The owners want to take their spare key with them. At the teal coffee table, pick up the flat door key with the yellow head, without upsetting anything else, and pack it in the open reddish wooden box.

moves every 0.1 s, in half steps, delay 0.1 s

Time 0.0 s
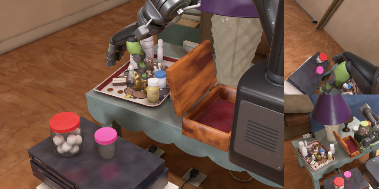C533 R486606439500600500422500562083t516498613i525600610m507602614r489602610l471598591e570563472

hold
Ri499500500m500499500
Ri497500500m499483499r499492502l500498501
Ri494500500m499459487r498467499l501481506
Rm499451466r499446480l502456498
Ri495500499m500466462r500453457l503449477
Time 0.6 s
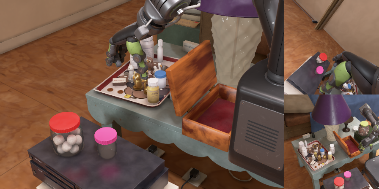C533 R486606439500600500422500562073t516498613i521600610m506575610r487582612l471588595e570563472

Rm500486471r501476455l503464464
Rm501497487l501487469
Rm501498494r500501489l500500485
Ri499499501m501499496l500500494
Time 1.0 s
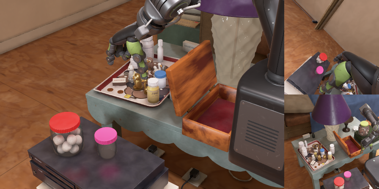C533 R486606439500600500422500562061t516498613i517600609m506550574r488546565l474544561e570563472

R487496507500502506500t500506500i499491498m500500497r500500498l501500497
R468492519499508516500t500510498i501482489
R447488532498512525500t500512494i502484488l500500499
R435484540498514534500t501511489i502490490
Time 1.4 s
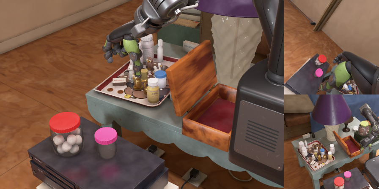C533 R483605441494600500424496565046t516505613i517585604m506550571r488546563l474544558e569563472

R428482545498516537500t502512486i501498496
R426480548498516540500t501509492i500500499
R424480549498514540500t500503500i501496499m500500499r500500499l500500499
R427478552498512542500t500500498i500499500m500500499r500500501l500501500
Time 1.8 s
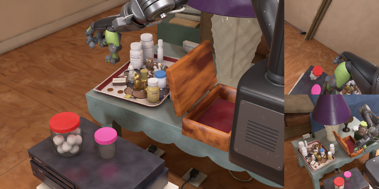C533 R466601451468595500435478573031t518519601i519580597m506550571r488546563l474544558e567564473

R429476553498510542500t500498500
R430476555499508544500t501503498i500498500r500500499l501500500
R431476553501502542500t501501497i500501500m500500501r501500500
R431476553502498544500t501500500i500499500r500500499
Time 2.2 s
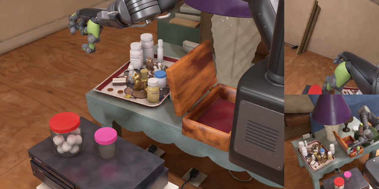C533 R452597462444583501447462576029t518519600i519578597m506550570r488546563l474544558e564566474

R433480555502494544500t500502499i500497499m500500499r500500499l500500499
R433486555503488542500t500500499i500501500m501500500r500500501l499500501
R437502553505480535500t500502499i500499500m500500499r500499500l499500500
R441520552506472528500t500501498i499503501m500500501r500500501l500500501
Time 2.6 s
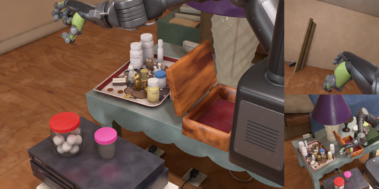C533 R439593472424565498453448571028t518520599i519578597m507550570r488546563l474544558e561572479

R454548550507466515500
R470576548507464498500i500502500
R489596545507468484500
R502604544507474473500
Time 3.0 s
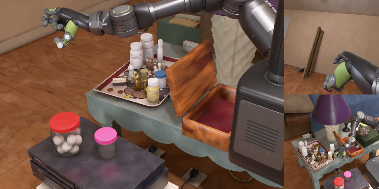C533 R432603480424563485442444559028t518521597i519580598m506550571r488546564l474544558e559580484

R515606545507480467500
R523602548508488463500
R533596552507494462500
R540590559508500460500
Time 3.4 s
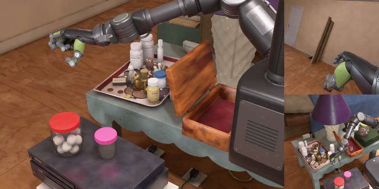C533 R436624489441578480425456549028t518521597i519580597m506550571r488546564l474544558e557580483

R546584564508504460500
R549580567511508460500
R555574570511512460500
R556564571512514462500
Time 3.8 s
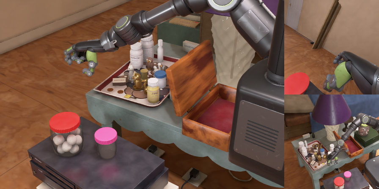C533 R445641501463592485417474549028t518521597i519580597m506550571r488546564l474544558e549574471

R562558574514518463500
R563552576516520463500
R566546576518520464500
R566542576517520466500
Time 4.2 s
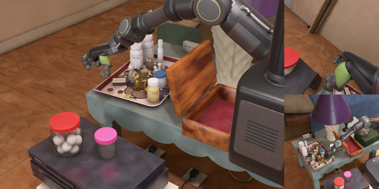C533 R457653516485599496418490557028t518521597i519580597m506550571r488546564l474544558e541576462

R567532577519522469500e471530483
R567522577521524470500e479526490
R566512576524524473500e484522496
R566510573522524474500e487524502
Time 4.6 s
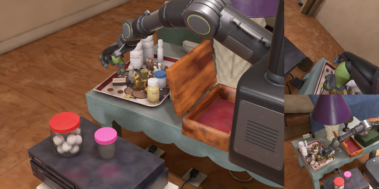C533 R472658533508599510428498569028t518521597i519580597m506550571r488546564l474544558e534582458

R559510566521522479500e489524503
R550508555517518483500e490522504
R534504536513512487500e492518503
R520502520
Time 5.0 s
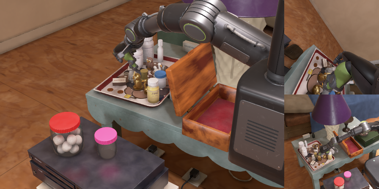C533 R481660544520596519436499577028t518521597i519580597m506550571r488546564l474544558e533585459

R507500507504502496500
hold
hold
hold
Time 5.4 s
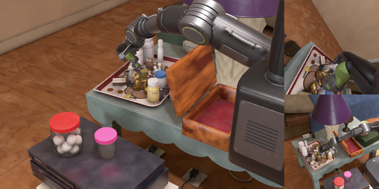C533 R483660545523595521437499578028t518521597i519580597m506550571r488546564l474544558e532587459

hold
hold
hold
R501496496
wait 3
R500502500
R501520499
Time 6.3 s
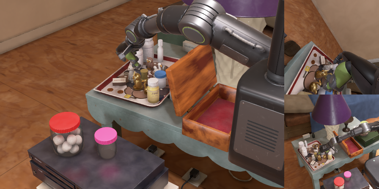C533 R483660545523595521437499578028t518521597i519580597m506550571r488546564l474544558e532587459

R503544497
R504568496
R503580494
R503582494
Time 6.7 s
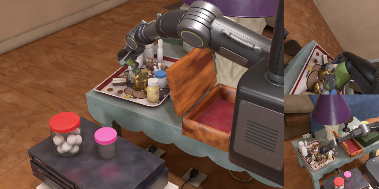C533 R483667545523595520437499578028t518521597i519580597m506550571r488546564l474544558e531590460

R501574496
R503560497
R503544497501498501500
R501526499
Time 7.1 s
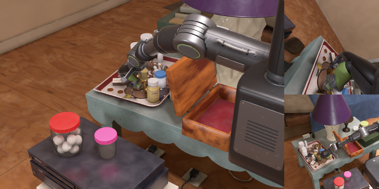C533 R484683544523595520437499578028t518521597i519580597m506550571r488546564l474544558e529600462

R501512499
hold
hold
R500512500
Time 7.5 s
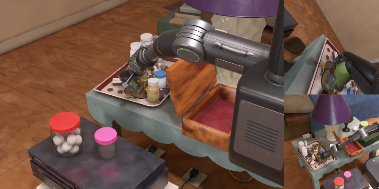C533 R484686544523595521436498577028t518521597i519580597m506550571r488546564l474544558e529601462

R500526503501502499500
R500538503
R500538503501502499500
R501536501
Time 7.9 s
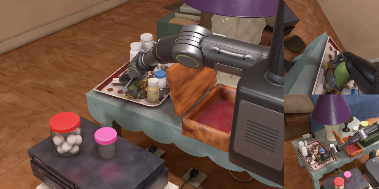C533 R484692545524595521437498578028t518521597i519580597m506550571r488546564l474544558e528607463

R501532501
R500526500
R500520500
R501522499
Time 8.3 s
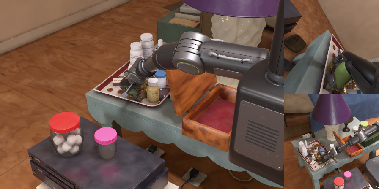C533 R484695545524595522437498578028t517521597i519580597m506550571r488546564l474544558e528611464

Rt502499501
Rt503499501
Ri500500501
Rt504499501
R506512497
R504500493501500499500t505499501i500501501
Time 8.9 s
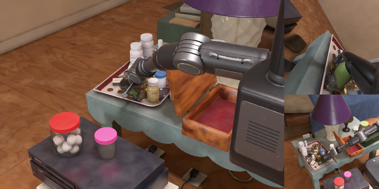C533 R483695545524595522437498578028t516521597i519580597m506550571r488546564l474544558e528611464

R504496490
R501500490
R500502494
R500504497500500500500t501499501
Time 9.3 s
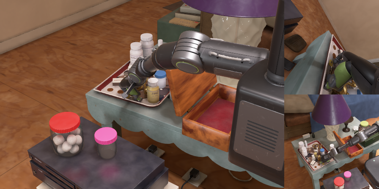C533 R484695544524594522437498578029t520521597i519581598m506550571r488546564l474544558e528609462

hold
hold
R499502499500498500500t500502501i500497500
R496502499500494500500t499508500i501491499
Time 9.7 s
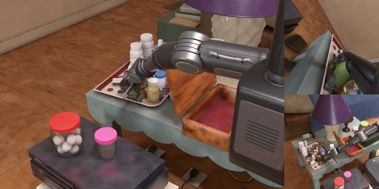C533 R484695544524595522437499577029t520521597i519581598m506550571r488546564l474544558e528609463

R494502500499484501500t499512500i502488499
R494504500496472504500i501490499
R496502501494464506500t500508500i500495500
R494502503496462504500t500500501i500499500
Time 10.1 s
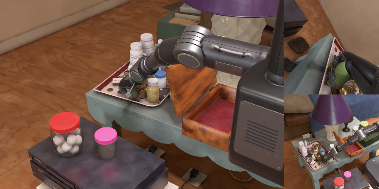C533 R482695544520595523428499569013t518530597i521569597m506550571r488546564l474544558e530607466

R494500503499474504500t500497499i500497499m500500498r500500499l500500499
Rt501498499i501495498m500499497r500500497l500500498
Rt501501499i501494498
Rt501504499i501495498m500500497l500500498
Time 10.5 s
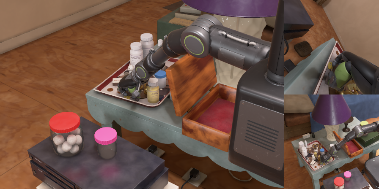C533 R481696545515596524418498558010t519531596i521565596m506549569r488546561l474544557e536603475

Rt501505499m500500497r500500498l501500498
Rt500503500i500499500r500500498
Rt499500501i499502502m500500497r500500498l500500498
Ri499503502r500500498e494502492
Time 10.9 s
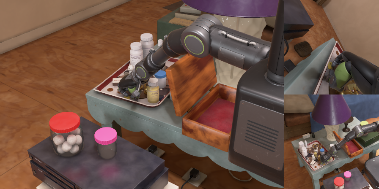C533 R481695545515596524418498558005t519535595i522563595m506550565r488546559l475544555e536603475

Rm500500499r500501499
Rl500501500e490506487
Rt500499501m500500502r500500501
Ri500501501l500500501e490508487
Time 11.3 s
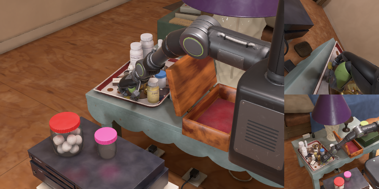C533 R481695545515596524419498558007t518534596i521565596m506550565r488547558l474545554e534604473

Rm500500503r500499502
Ri500502501l500499502e487510482
Rt500498501m500500502r500500502l500500502
Rm500500502e484514476
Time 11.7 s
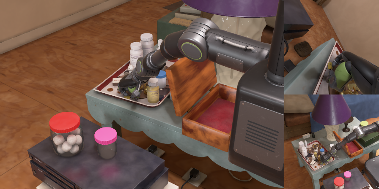C533 R482695545515596524419498558008t519534596i521566597m506549567r488546560l474544555e533605472

Rr500500502
Rt500500501i500499500r500500501
Rt500503499i500497499m500500499r500500499
Rm500500498r500500498l500500498
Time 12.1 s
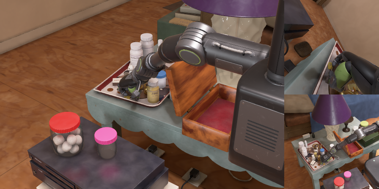C533 R481695545515596524418498558009t518532597i521567597m506549569r488546562l474544556e531606469

Ri501493498m500500497
Rt500500501i501495499r500500498
R500500500500494500500m500500498l500500499
R497502500499480499500t500499501
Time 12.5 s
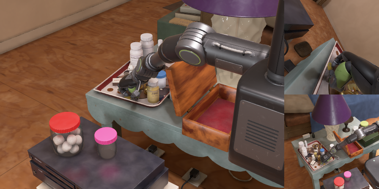C533 R481695545515596524418498558005t519535596i522562596m506549566r488546560l474544554e531606469

R494504500497468500500m500500501
R493502502499462501500r500500501l500500501e539494552
R493502502501462501500m500500503r500500502l500500502
R492502503503460500500
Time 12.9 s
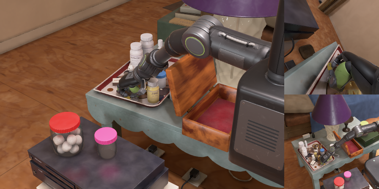C533 R480695545509596526408498538005t519534596i522562596m506549567r488546560l474544555e538604478

R492502503504460499500r500500502
R493502504504460499500m500500501l500500501
R494502503506460500500
R494502503508460500500m500500501r500500501l500500501
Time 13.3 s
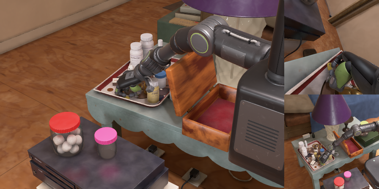C533 R479695546504595530401499516005t519534596i522562596m506549568r488546562l474544556e541606482

R494502503508466500500
R496502501506480500500
Rt500499501
hold
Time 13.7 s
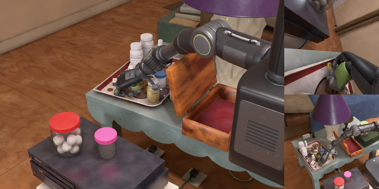C533 R477695547497594534400498498005t519534596i522561596m506549569r488546562l474544557e544610485

Rm500501501
hold
R501494499497504500500t500498502i500502501
R501484499494508500500t500495502i499508501r500500501l500500501
R500480497490518502500t500493501i498513502m500500501
R500480497486528503500t500493501i498512501
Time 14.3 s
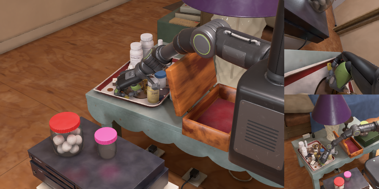C533 R478695546498595532400498500009t519532597i522563597m506550570r488546563l474544557e544609484

R499486496483534506500
R500490497482534504500t500498500
R500492494480534506500
R500494494482534504500
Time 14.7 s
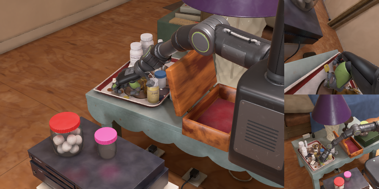C533 R478692546501598521403497522021t519525598i520575598m506550571r488546563l474544558e541606482

R501494496482534504500
R500494494482532504500
R501494496482532504500
R501496496483530503500
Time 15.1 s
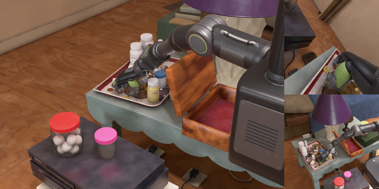C533 R478691545501600509409497541021t519525597i520575598m506550571r488546563l474544558e540605480

R500498497487522502500
R500498497493512502500
hold
hold
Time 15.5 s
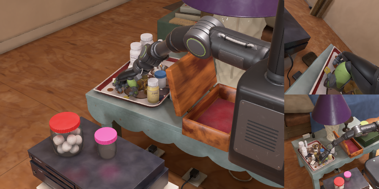C533 R478691544500600500416500555021t519525597i520575598m506550571r488546563l474544558e538606478

hold
R503512497500502500500
R503526497500504500500
R503532497
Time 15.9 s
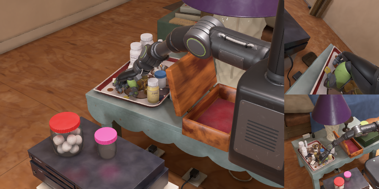C533 R478692544500600500417500556021t519525597i520575598m506550571r488546563l474544558e538606478

R501526499
R501514499
hold
Rt500499501
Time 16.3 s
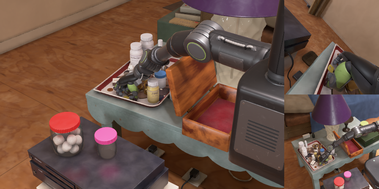C533 R478696544500600500418500557021t519526597i520575597m506550571r488546563l474544558e538609479

Ri500501501
hold
Rt500504501i501496501
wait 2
Rt500503500i500495499
Ri500495499
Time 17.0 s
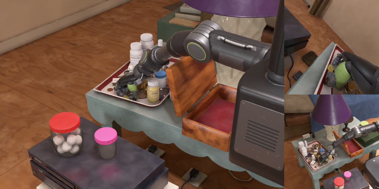C533 R478696544500600500418500557016t519529597i521571598m506550571r488546563l474544558e538609479

Rt500502500
Rt500503501i501496500
Rt500503501i501496500
Rt500503501i501496500
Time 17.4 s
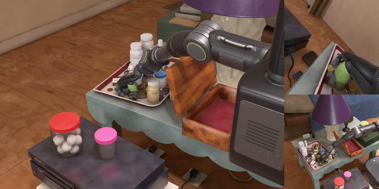C533 R478696544500600500418500557012t519531596i521567597m506550571r488546563l474544558e538609479

Rt500501500i500498499
Rt500504498i500496497m500500497r500500498l500500498
Rt501507497i501493497
R501504499t501506497i501493497r500500498l501500498
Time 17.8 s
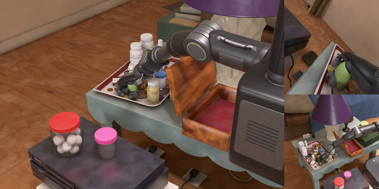C533 R478696544500600500418500557011t519532597i521567597m507550569r488546562l474544557e538609479

R501498499t501507497i502491496m500500497r500500498l501500498
R501490499i501491496r500500498
R500484500m500500497r500500498l500500498
R499478499
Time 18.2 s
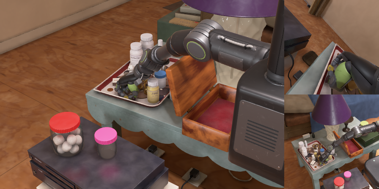C533 R478695544500600500418500557010t519532597i521567597m507550566r488546560l475544555e538608479

R499476499m500500498r500500498l500500498
R501474499
R501474499m500500498r500500498l500500498
R501478499
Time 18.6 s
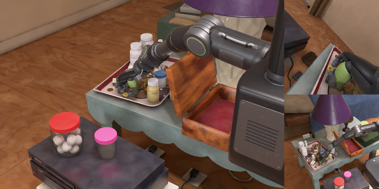C533 R478691544500600500418500557010t519532598i521567597m507550564r488546558l475544553e538604478

R500486497m500500498r500500498
hold
hold
R500498500
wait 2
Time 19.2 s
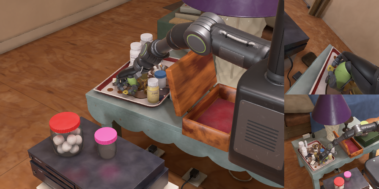C533 R478689544500600500418500557010t519532598i521567597m507550562r488546556l474544552e538603478

hold
R501494499
R500484497e496488496
R500472497e496476496
R499460499e497464497
R501454499e500456500
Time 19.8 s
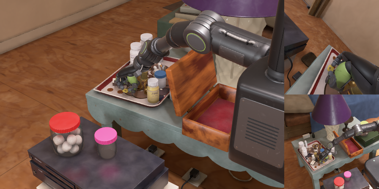C533 R478687544500600500418500557010t519532598i521567597m507550562r488546556l474544552e538601477

R500444500e500448500
R501436499e501442499
R500442500e501448499
R501450499e500454500
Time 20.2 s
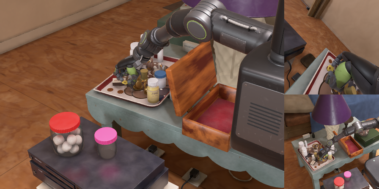C533 R478677544500600500418500557010t519532598i521567597m507550562r488546556l474544552e538591477

R501454499e500456500
R500452497e500454500
R500450497e499454499
R499452499t501508495i501492497m500500499r500501499l500501499e500456500
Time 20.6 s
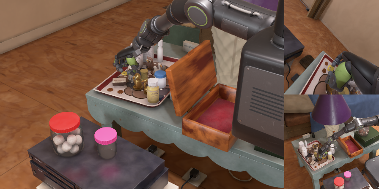C533 R478668544500600500418500557010t519532598i521567597m507550562r488546556l474544552e538582477

R500454500e500458500
R501454499e500456500
R501452499e500454500
R500450497e500452500
